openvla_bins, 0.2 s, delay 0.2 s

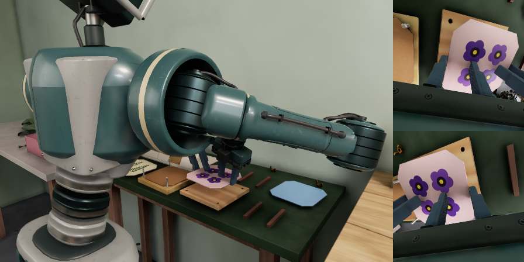R 93 138 860, -6 84 54, 67 43 -60, 38. L 16 119 939, 33 93 15, 67 -12 -74, 39. Base. Camera 434, -2 -97 -25

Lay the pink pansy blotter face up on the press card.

101 123 149 128 126 127 86 100 124 148 127 126 127 88 128 128 128
